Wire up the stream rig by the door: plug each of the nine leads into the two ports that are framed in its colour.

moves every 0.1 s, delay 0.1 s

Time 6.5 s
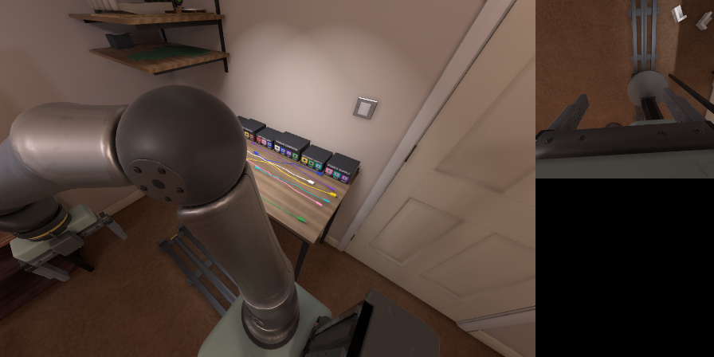C544 R395607296500600500561500579110e481522285

hold
R500500501
R500501505500501500500
R501502513500502500500
R503503522500503500500
R504505530499504501500
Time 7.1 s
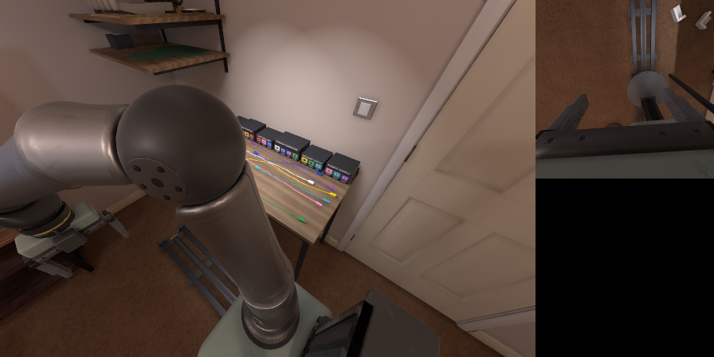C544 R395608300500600500563500578110e480522286

R507506538499505501500
R510507546499507501500
R514508553500508501500
R520510558500509501500e502502516
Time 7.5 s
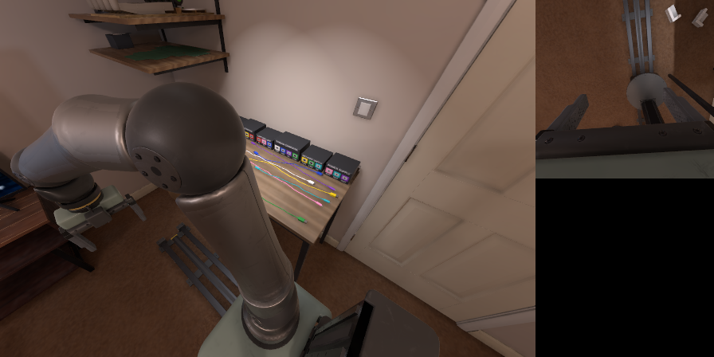C544 R399611319498600498570502572110e480522290

R527511562500510501500e504502519
R534511567500511502500
R542512568500511502500
R550513567501511501500
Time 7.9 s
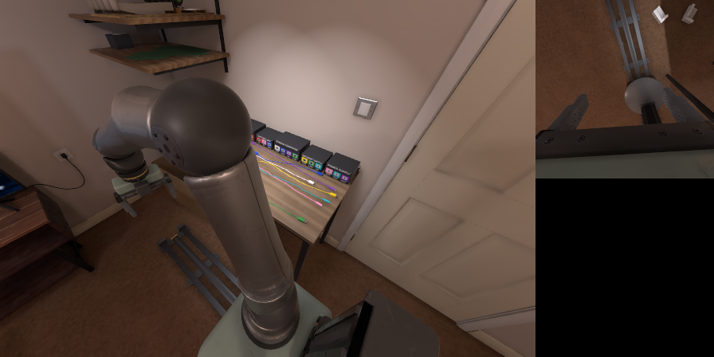C544 R415616351496600498581505558110e482523298

R559514566501512501500e512503520
R567514562501513501500e516504521
R574514558502513501500e517504519
R579514551502513500500e518503517
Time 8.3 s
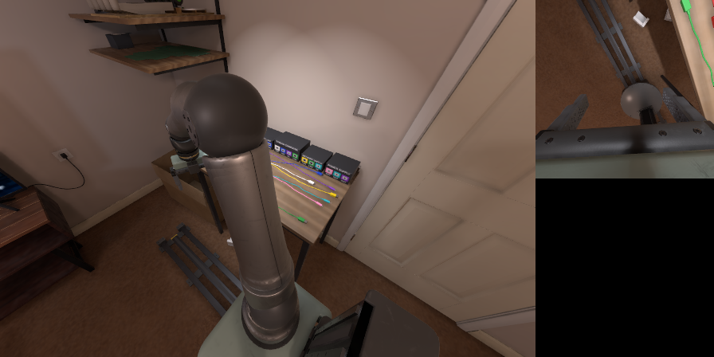C544 R444623379494600501591505541110e488525307

R584515543502513500500e519503516
R587514535502512500500e521503513
R587513526502512499500e522504511
R586513518502512499500e522504509
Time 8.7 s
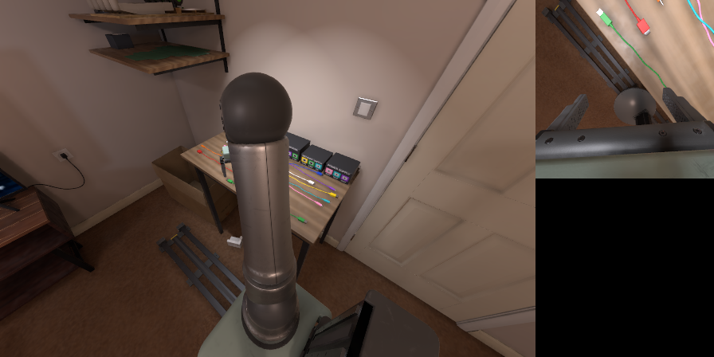C544 R478628394494600504597505526110e498527314

R583513510502511499500e522503507
R579512503502510498500e522503505
R573510498501510498500
R565509494501509498500
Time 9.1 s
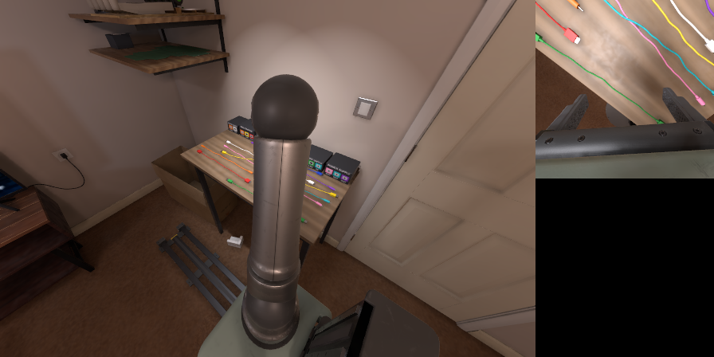C544 R518634397497600507600503507110e507528317

R557508491501507498500
R548507490501506498500
R539506491500505499500
R529504492500504499500
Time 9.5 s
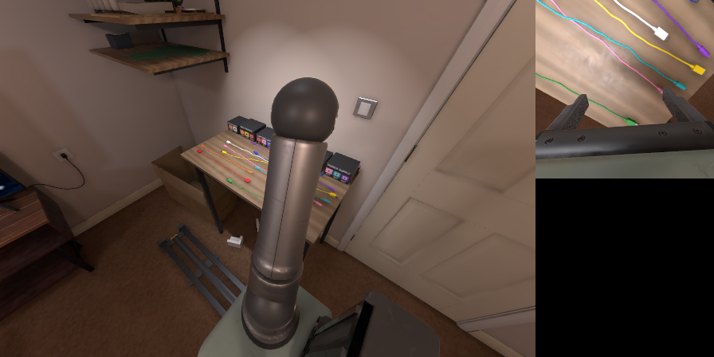C544 R538637394499600509600501498110e513529318

R520502494500503499500
R509501496
R503501499
hold
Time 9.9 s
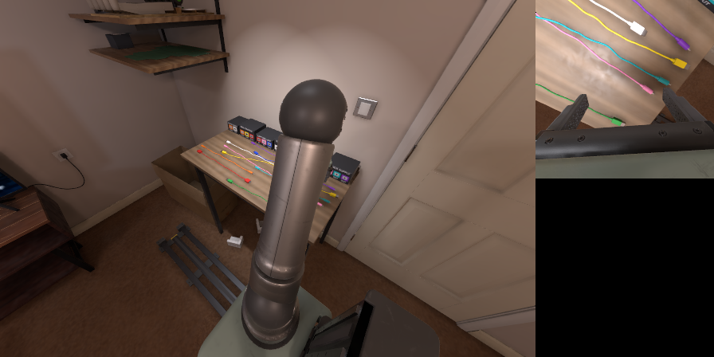C544 R545638391500600508600500495110e515529318

hold
R505502503501507500460
R512503505501515500460e505503506
R517505507501523500460e505505509
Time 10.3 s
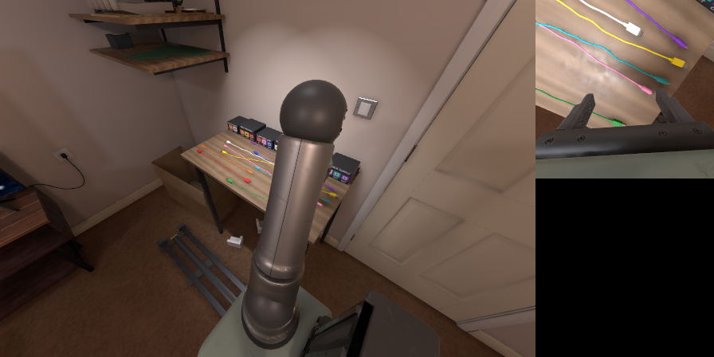C544 R549639393502600509598500479056e516530319

R520505508501530499460
R519505508501534499472
R517505508501535499500
R516505507501535499500
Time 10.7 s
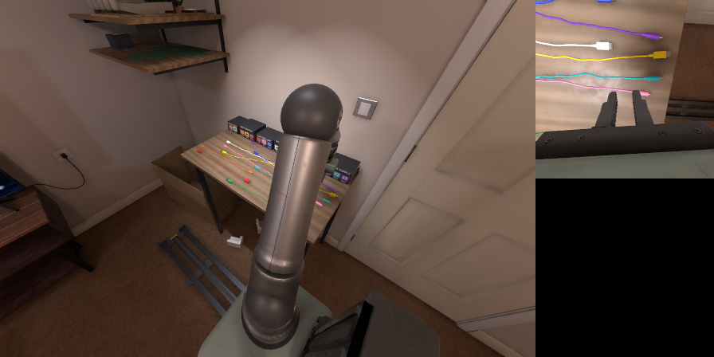C544 R557642397508599508574500433022e515533325

R516504507502535499500
R516504506501535499500
R516505507501535499500
R515505507501534498500
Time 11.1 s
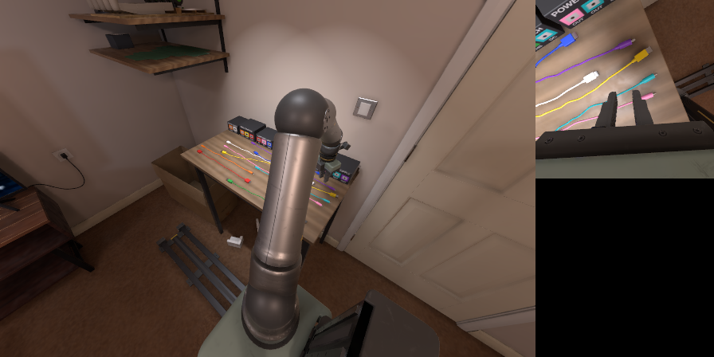C544 R563643399512599505536500407022e513538332

R515504506500534498500
R516504507500535499500
R516505507500535499500
R517505507500535498500
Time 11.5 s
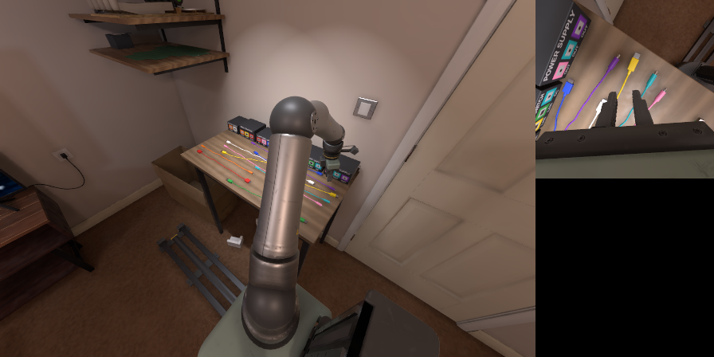C544 R570645402515599497483500402022e511545342

R519505508500534498500
R520505508500532499500
R520505508500527499500
R518505508500517499500
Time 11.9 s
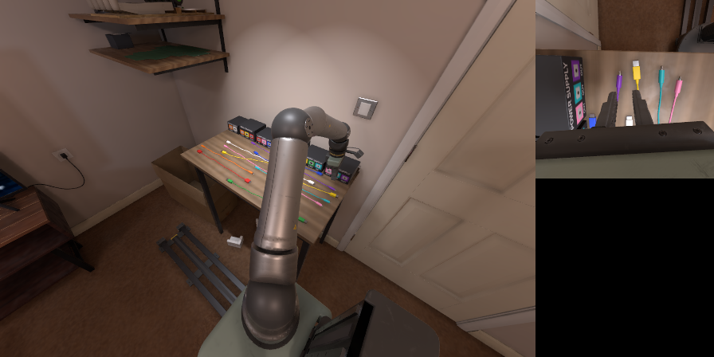C544 R579647406514599490439500421022e513555351

R516504506500508500500
R510502503
hold
hold
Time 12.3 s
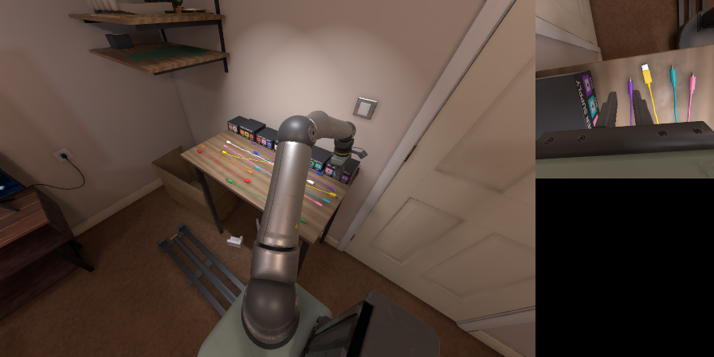C544 R583649408513599489433500425022e517559353

hold
R498509499
R496518499500501500500e501504502
R495525498500502500500e501506504
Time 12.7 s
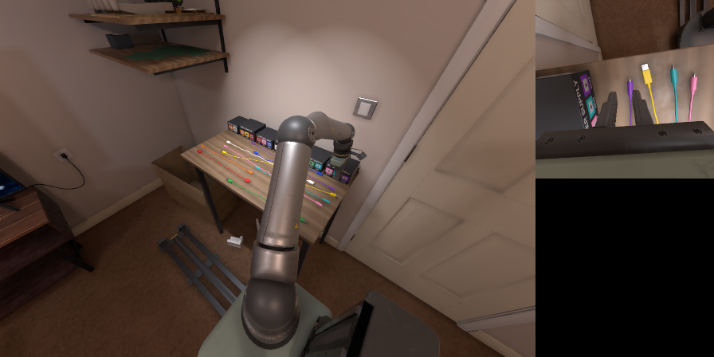C544 R582654407513599489433500426022e517560354

R495528498500502500500
R495529499500502500500
R496528498
R498522499
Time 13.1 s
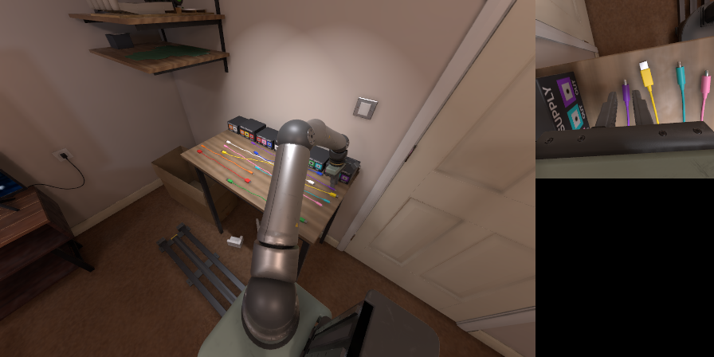C544 R580666406513599488431500428022e516565357

R499516500
R500508500
hold
R500501500500500500478
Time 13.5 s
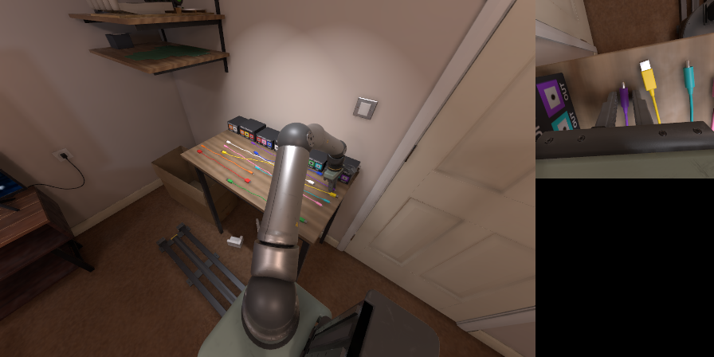C544 R580669407513599489431500428022e517566358

hold
R501501500
R501501500
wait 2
R503491500500498499500
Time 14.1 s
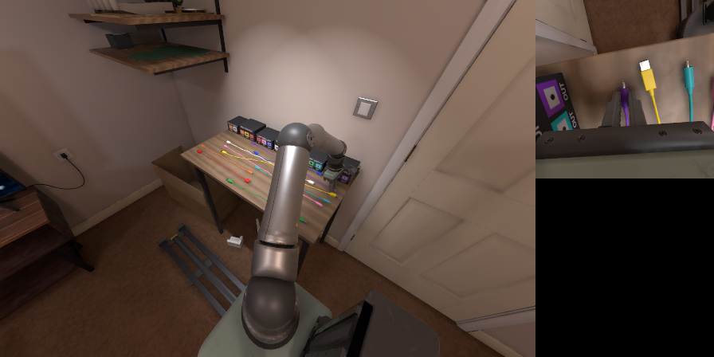C544 R580669406513599488431500427011e517566358

R504482500500493499500
R504480499500481500500
R503485499499470500500
R504488500499466500500
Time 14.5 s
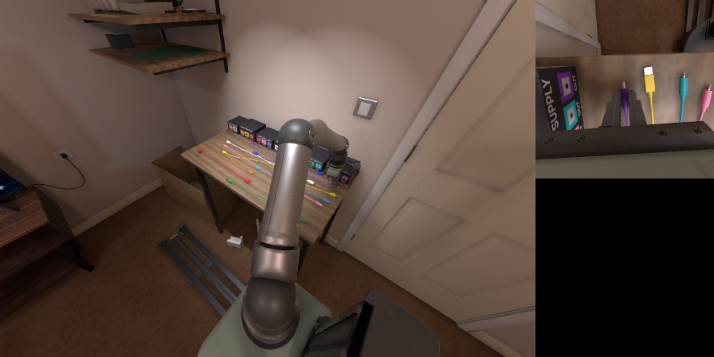C544 R582662406516598492453500412011e517560354

R503490500500464500500
R504491500500464500500
R504491500500464500500
R505493500500464500500
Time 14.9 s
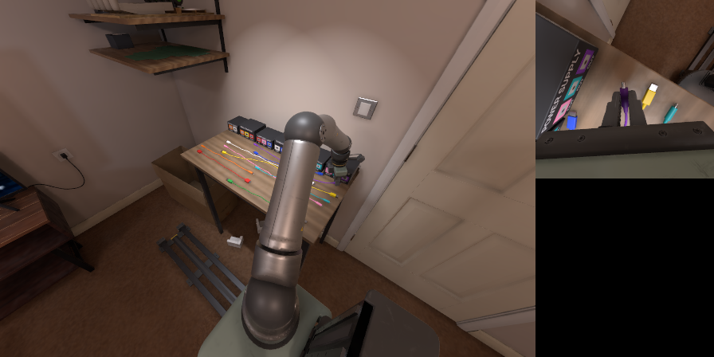C544 R584657406518598503514500401011e522553347

R507494499500464500500
R509498500500464500500
R510501503500465500500
R510505506500467500500
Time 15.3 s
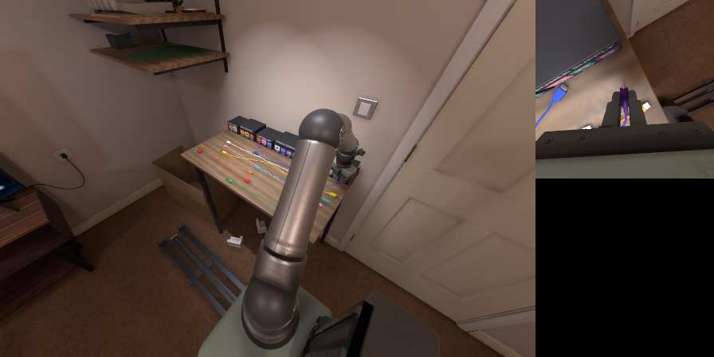C544 R587656407515598511558500419011e530550341

R510508509500471500500
R511511510500483500500
R510511510
R505508507
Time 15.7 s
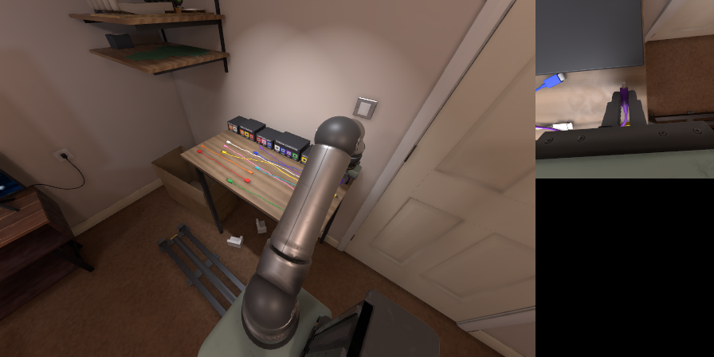C544 R592661411511598514578500438011e538555341

hold
hold
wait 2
R502500502
R503500503
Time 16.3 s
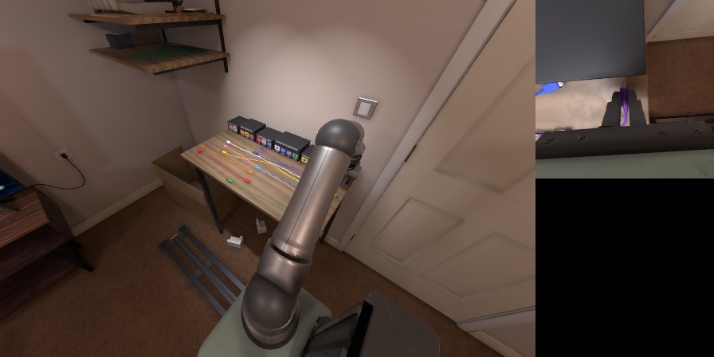C544 R592661412511598514578500438011e539557342

R504500504
R504499504500499500500
R503500504
R503501505
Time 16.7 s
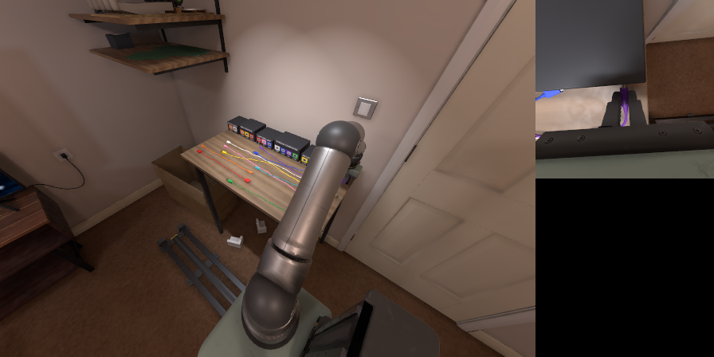C544 R594661413511598514579500438011e540558343

R503500505
R503499504
hold
hold
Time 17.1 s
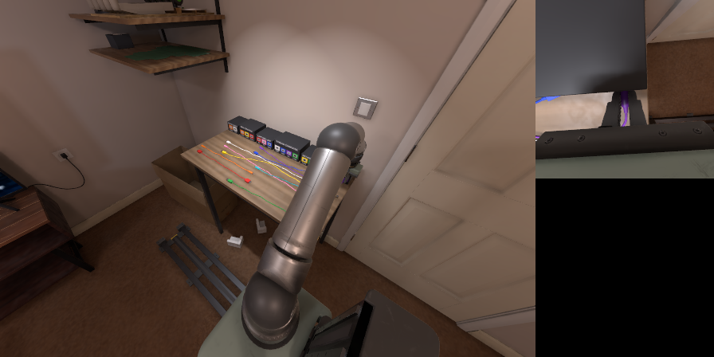C544 R595661414510599513579500438011e540560344

hold
R503500504
R504500505
R505500506
R507500508
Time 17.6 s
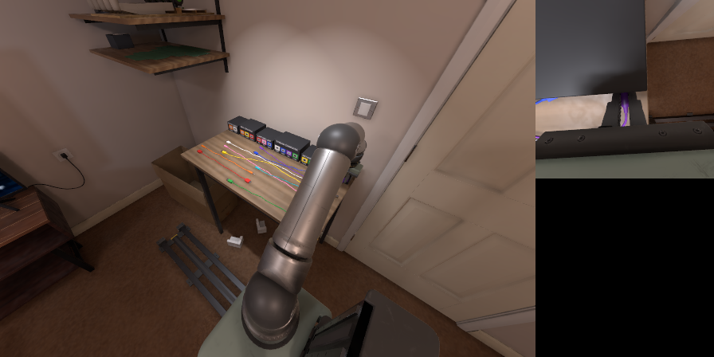C544 R595661415510599513579500438011e541560345

R508500510
R508500510
R504500505
R501500501
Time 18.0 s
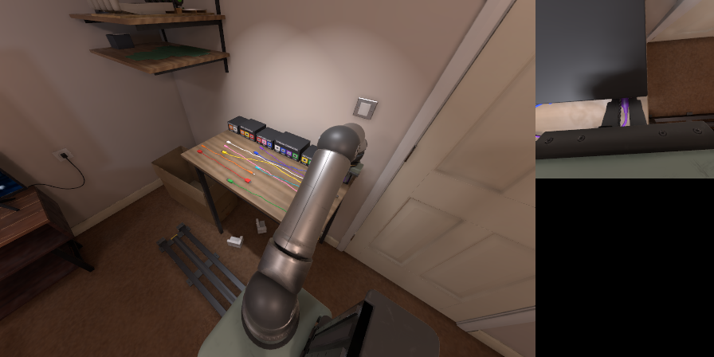C544 R596661416510599513579500438011e541561345

R500500500
hold
hold
R500499500500500500510
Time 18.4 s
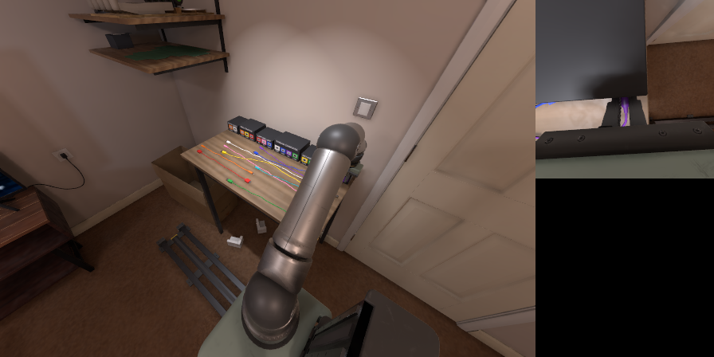C544 R596662416511598514579500438011e541560344

hold
R500500500
hold
R498495497
R494484492e496486490
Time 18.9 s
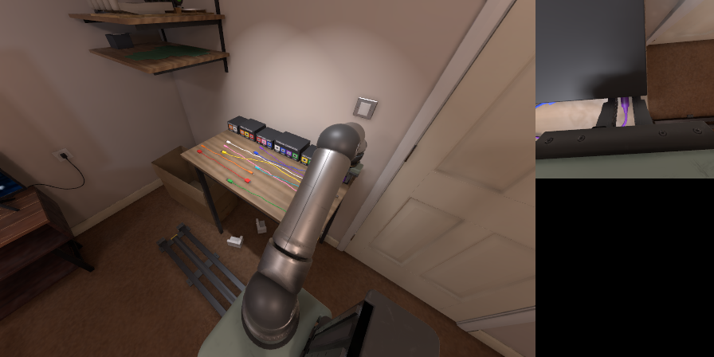C544 R595661415511598514579500438021e540559344

R486475490500495500505e493477484
R476471490500485500500e490472480
R470476493499476500500e492476480
R469487499499469500500
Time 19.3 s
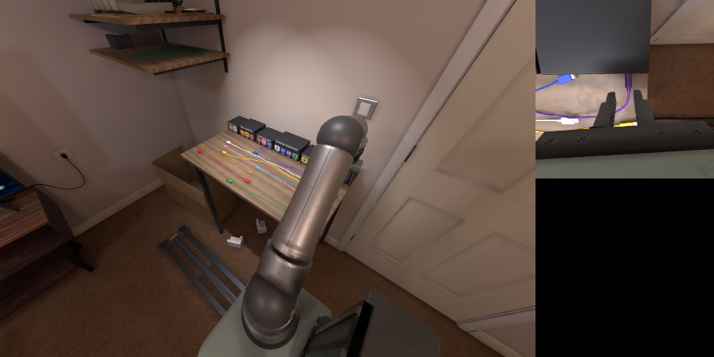C544 R586649411508598516590500456026e537549336

R471496504500465500500
R472499506500464500500
R473499506500465500500
R474501507499465500500
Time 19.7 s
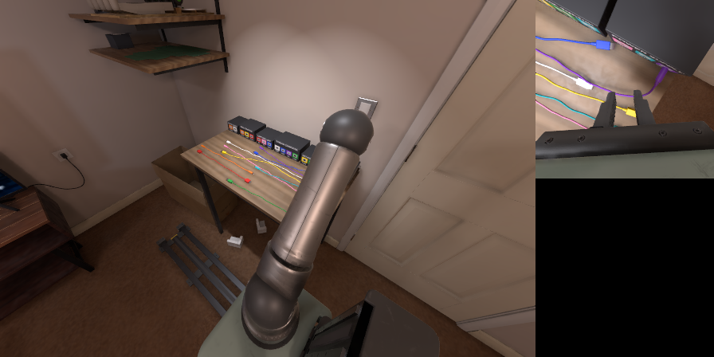C544 R573648413499598518600499509026e538547332

R473501507499465500500
R472501507500465501500
R471500507500467501500
R470500507500469500500
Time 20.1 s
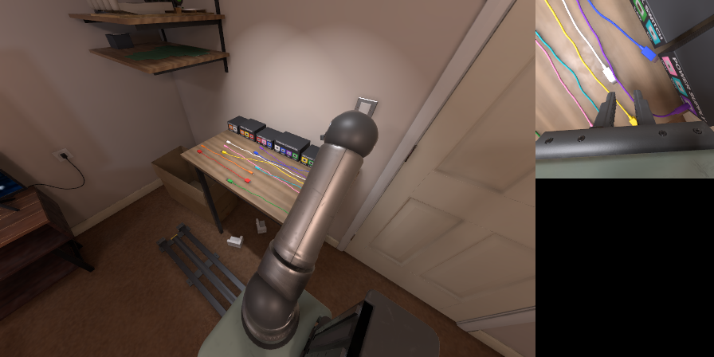C544 R560648416490598514581500559026e540548333

R471500507500477500500
R476500505500488500500
R484500503500496500500
hold
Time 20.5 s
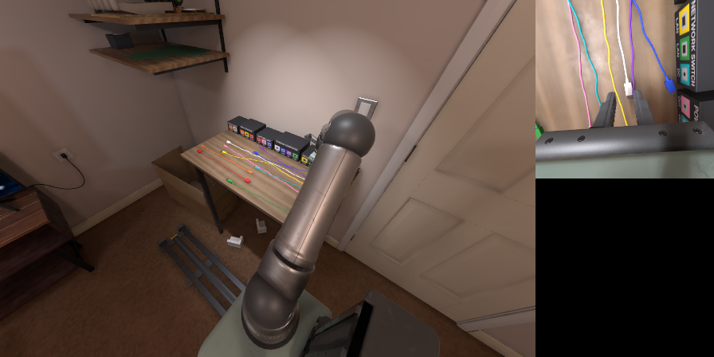C544 R551648419487599511566500576026e539548334

hold
R501500500
hold
B502500500
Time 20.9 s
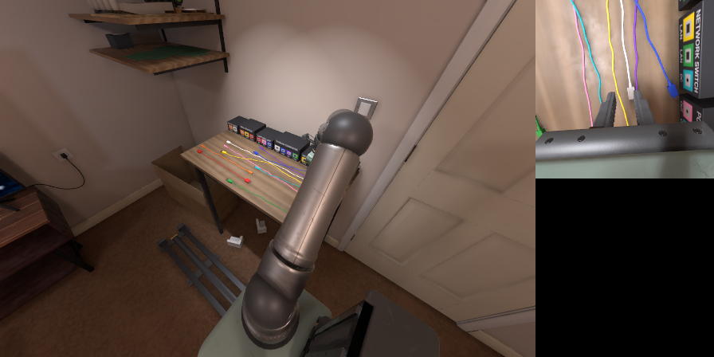C544 R550648419487599512566500575026e538548334

B506500500
B513500500
B521500500
B528499500
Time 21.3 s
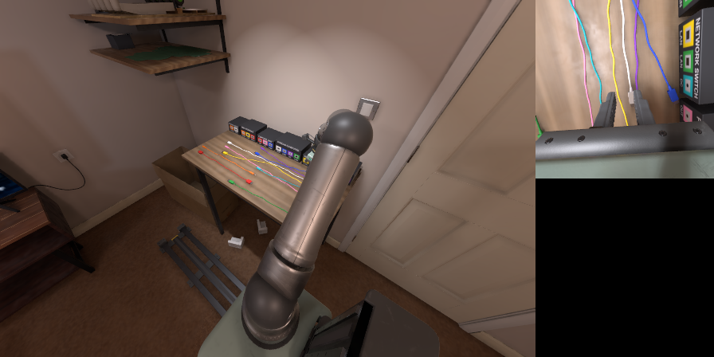C544 R550648419487598512566500575026e538548334

B535499500
B541500500
B546500500
B551499500
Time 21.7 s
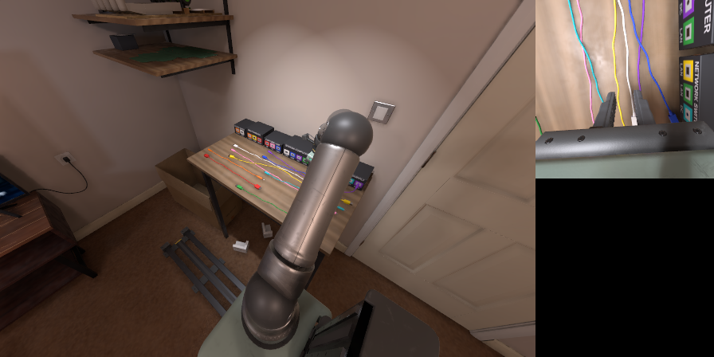C544 R550648419487599512566500575026e538548334

B556499501
B560500501
B563499500
B566499500
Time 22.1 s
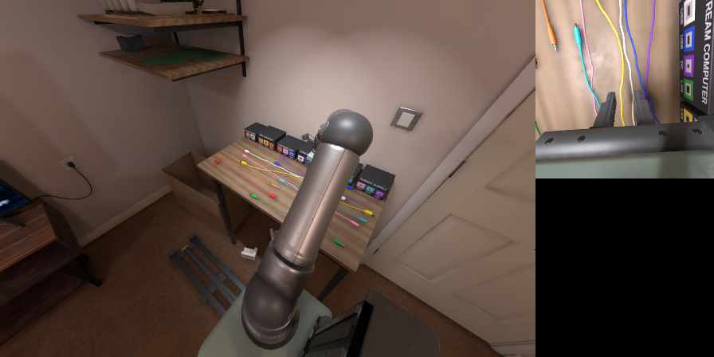C544 R550648419487599512566500575026e538548334

B568499500
B570499500
B570499500
B570499500
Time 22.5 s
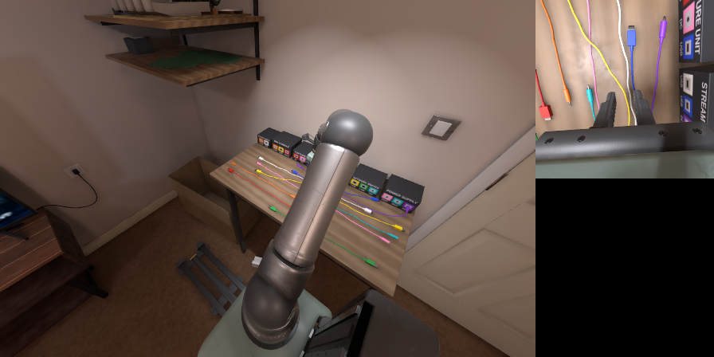C544 R550648419487599512566500575026e539548334

B569499501
B567499501
B565499500
B563499500
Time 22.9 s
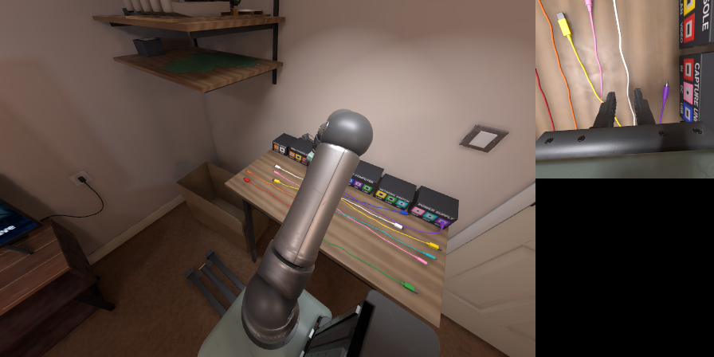C544 R550648419487599512566500575026e539548334

B559500500
B554499500
B549499500
B544499500
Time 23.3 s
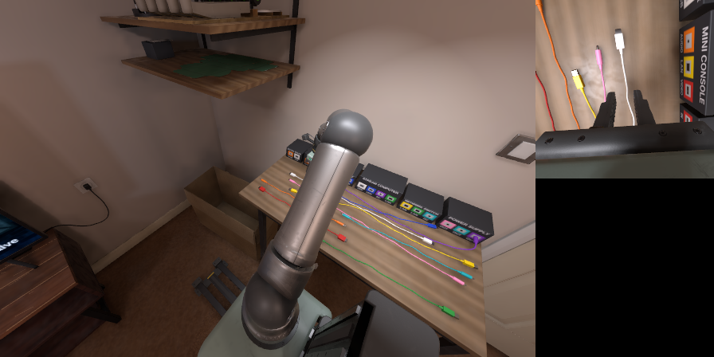C544 R550648419487599511566500575026e540548332

B539499500
B532500500
B526500500
B519500501
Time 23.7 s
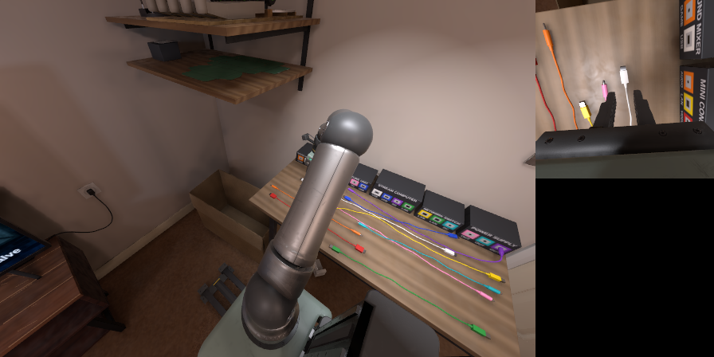C544 R550648419487599511566500575026e539548333

B512500500
hold
hold
hold
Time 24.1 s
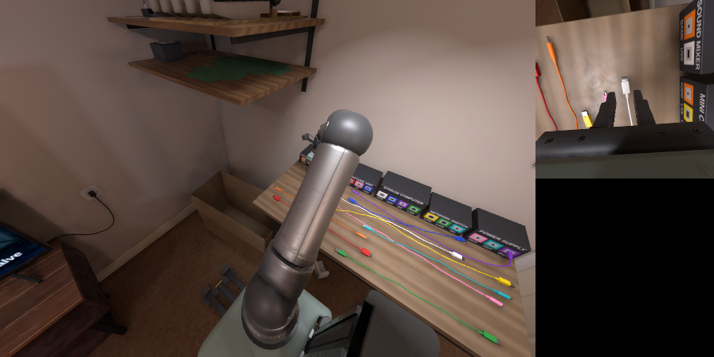C544 R550648419487599511566500575026e538548334

hold
hold
R500509500500499500500
R501518500
R501525500500498500500
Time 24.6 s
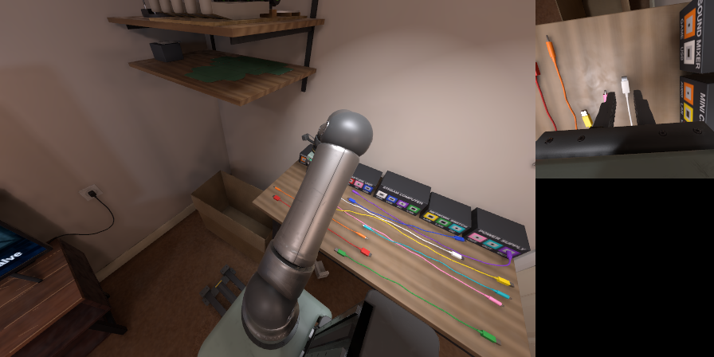C544 R550651419487599511565500576026e539550335

R501528499500496500500
R501530499
R501528499500498500500
R500522500
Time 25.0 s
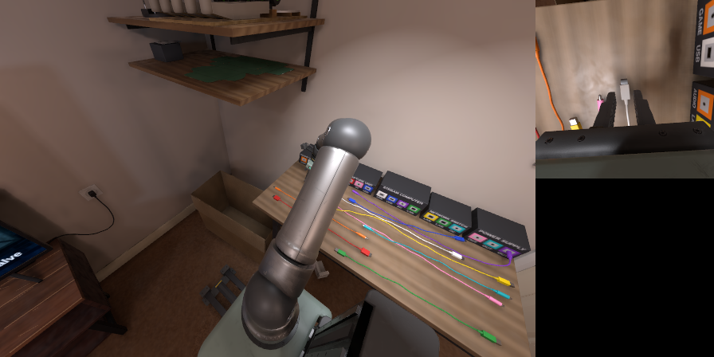C544 R551664418487599511562500578026e542556339

R500516500
R500508500
R500502500500500500474
hold
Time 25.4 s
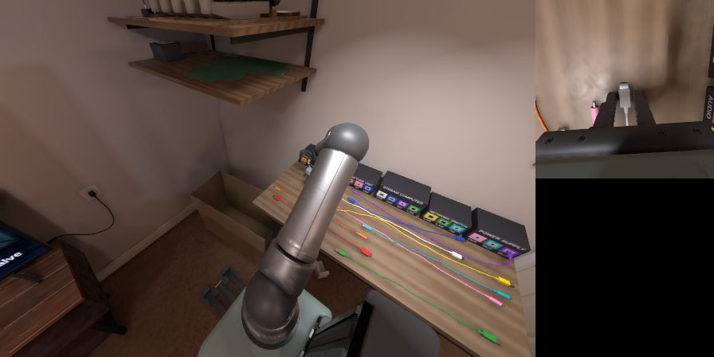C544 R551669418486599511561500579015e543558341

hold
hold
R500499501
R500491504500502500500
R500481508500506500500
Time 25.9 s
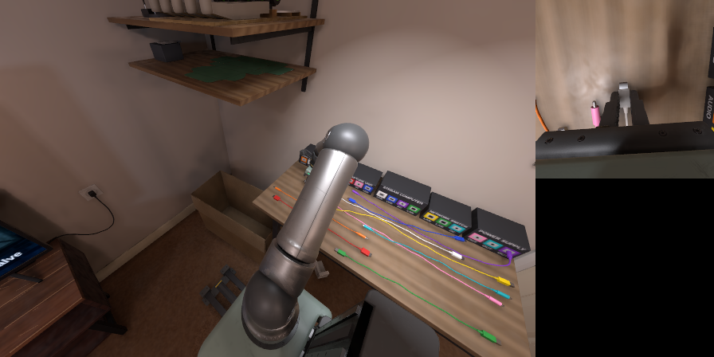C544 R551668419487599511562500578015e542557341

R499478510500517500500
R499480511500528500500
R499483511500533500500
R499486512501535500500
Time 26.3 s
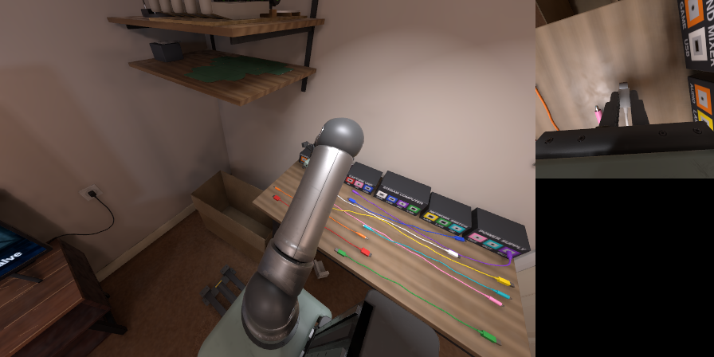C544 R550659424491599515587500550015e535553341

R500490513501535500500
R500493514500535500500
R499495516500535500500
R499498516500534500500
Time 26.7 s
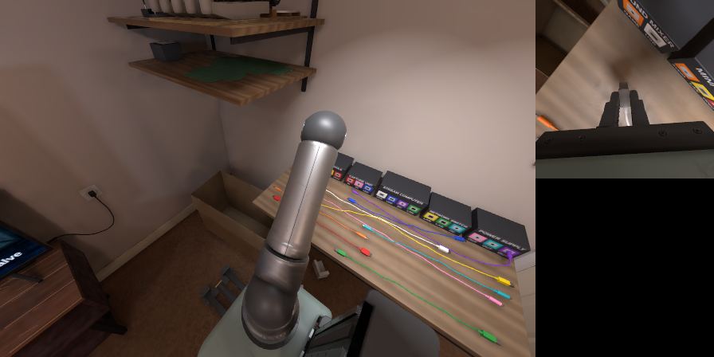C544 R550655430500598518600500498015e525552345

R500501516500535500500
R502504518500534500500
R504507520501531499500
R506510520500526499500
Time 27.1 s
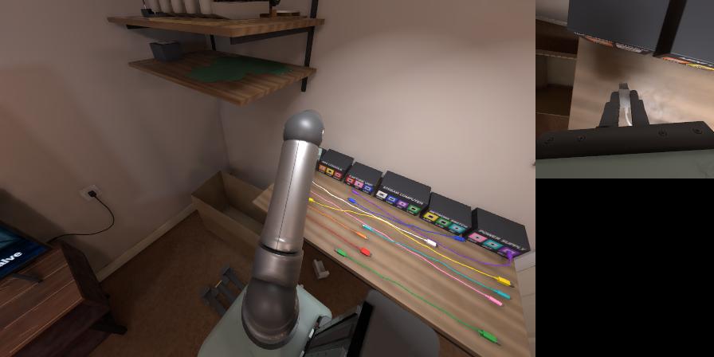C544 R551657438509598515586500449015e517559353

R508512517500515500500
R508512513
R506507506501501500500
hold
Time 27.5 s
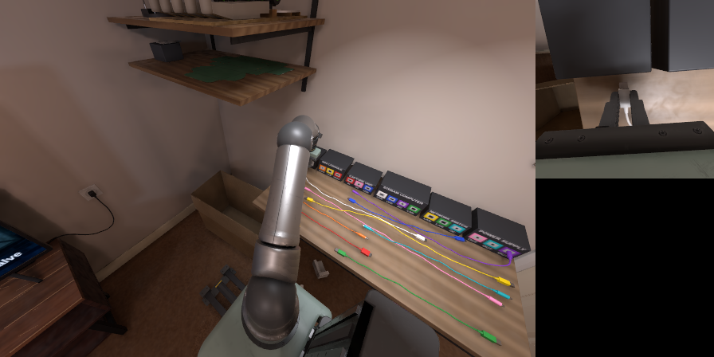C544 R554661444511598514578500438015e517567358

hold
R502500502
R504500504
R505500505
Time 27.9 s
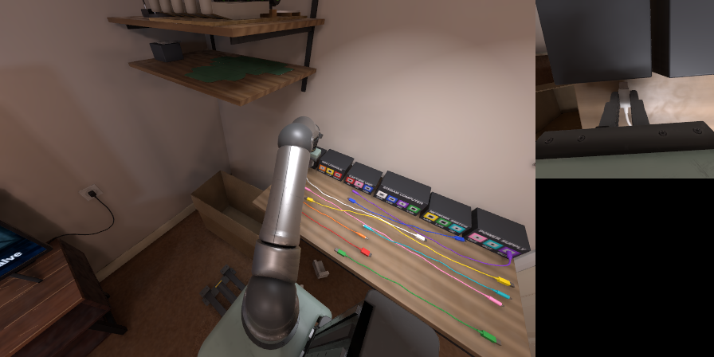C544 R555661445512598515578500438015e518568359

R505500506
R506500507
R507500508
R508500510
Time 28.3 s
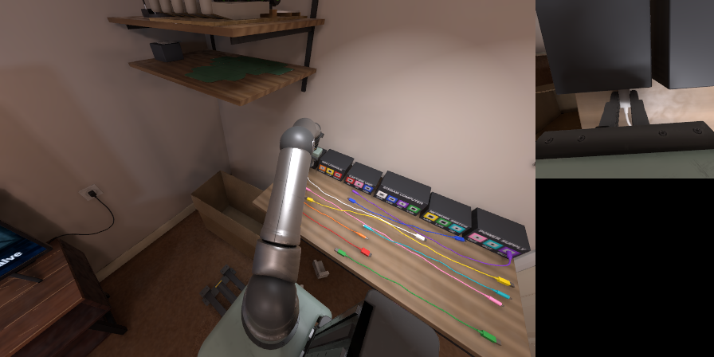C544 R556661447511599513578500438015e519571361

R508500510
R503500504
R501500500502500499500
R500500500
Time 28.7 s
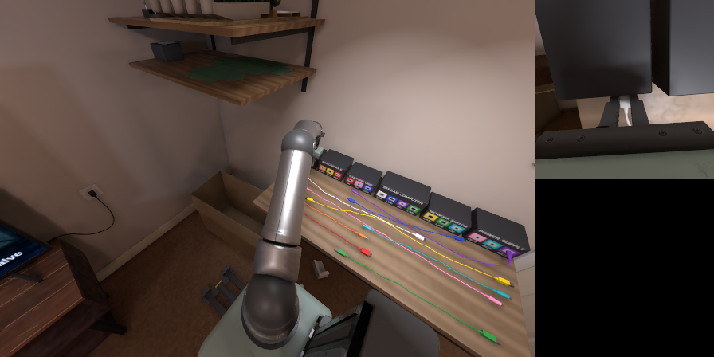C544 R557661447511598514578500438015e519572360

hold
hold
R500500499500500500510
R500500499500500500509
